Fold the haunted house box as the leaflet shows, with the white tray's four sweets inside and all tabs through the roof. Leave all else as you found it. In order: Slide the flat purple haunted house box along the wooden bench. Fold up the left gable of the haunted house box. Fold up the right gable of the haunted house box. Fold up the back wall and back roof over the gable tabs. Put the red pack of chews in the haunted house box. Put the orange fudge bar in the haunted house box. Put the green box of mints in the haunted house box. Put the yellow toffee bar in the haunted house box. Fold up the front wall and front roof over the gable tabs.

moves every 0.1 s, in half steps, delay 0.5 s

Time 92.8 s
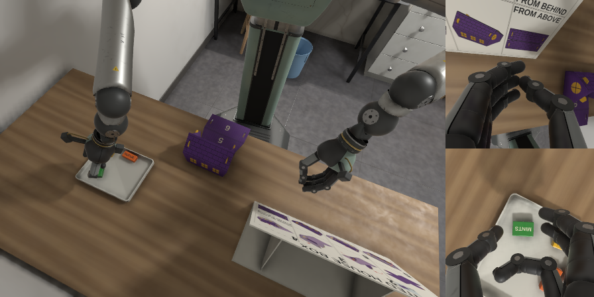C560 R404680333447585492485500599051t500468645i523535647m500537647r477479598e440585405 L560658312457586472414469540000t500508645i523498646m500493648r477495646e653574368

R498524504
R498548504500498500500
R499550506500496500500e508546497
R498538504
R498528504
R502520503
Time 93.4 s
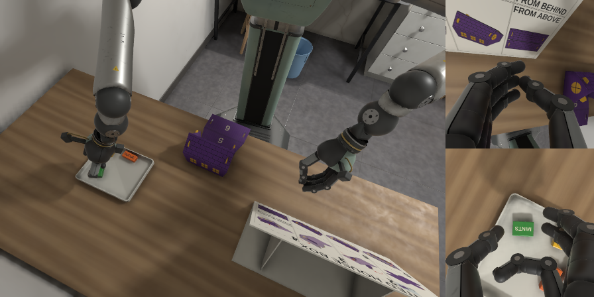C560 R404680333447585492485500599051t500469645i523539647m500538647r477479598e440585405 L560658312457586472414469540000t500508645i523498646m500493648r477495646e653574368

hold
R501504504
Rt500500499
hold
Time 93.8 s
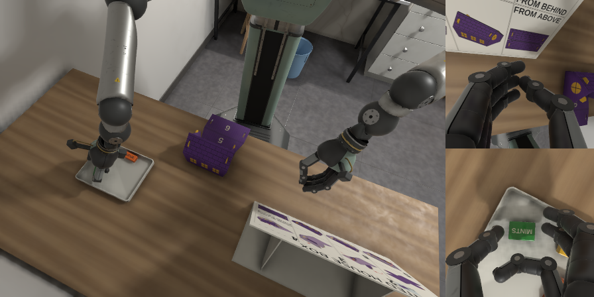C560 R403690333448585491483500599051t500469645i523539647m500538647r477479598e441593405 L560658312457586472414469540000t500508645i523498646m500493648r477495646e653573368

hold
R499500503
R499498503
R499496503t500500501
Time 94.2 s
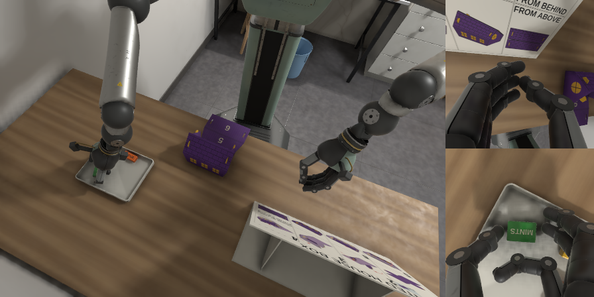C560 R403692333447585491483500599051t500469645i523539647m500538647r477479598e442594405 L560658312457586472414469540000t500508645i523498646m500493648r477495646e653573368

hold
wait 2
R502498503i500491500m500491500
Rm500495502
Ri500491500m500494501
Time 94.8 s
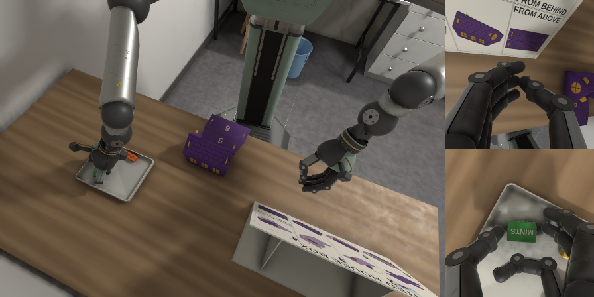C560 R403692333448585491483500599051t500469645i523539647m500538647r477479598e442594404 L560658312457586472414469540000t500508645i523498646m500493648r477495646e653573368

Ri500493500m500494501
Ri500495500m500493500
Rm500494500
hold
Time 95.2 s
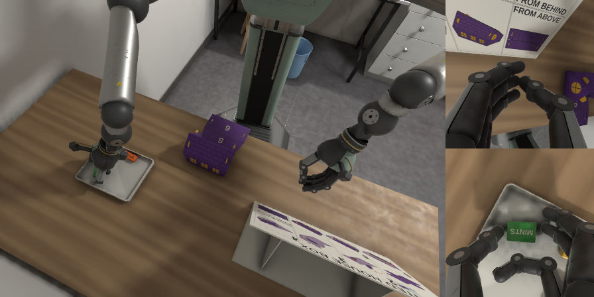C560 R403692333448585491483500599048t500469645i523535647m500535647r477479598e441594405 L560658312457586472414469540000t500508645i523498646m500493648r477495646e653573368

Rm500497500
hold
hold
R502474503
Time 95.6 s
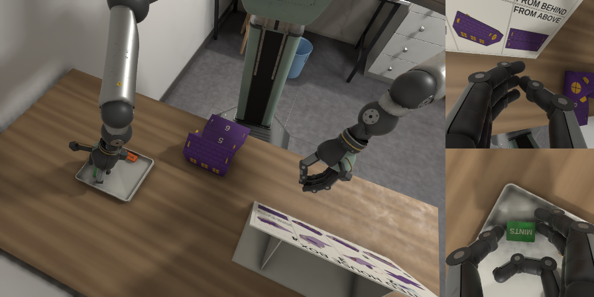C560 R403692333448585491483500599042t500469645i523527647m500529648r477479598e441594405 L560658312457586472414469540000t500508645i523498646m500493648r477495646e653573368

R511448505500496500500
R539436515500488500500
R569442528500480500500
R584446532499476498500
R590452533501474497500
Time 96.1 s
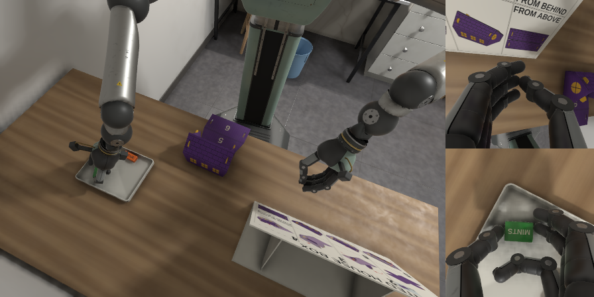C560 R404692333448585491483500599040t500469645i523526647m500527648r477479598e441594405 L560658312457586472414469540000t500508645i523498646m500493648r477495646e653573368

R593452534503474498500
R592454532503474498500e497464507
R593452531502474499500e509448499
R592454532502474499500e516448494
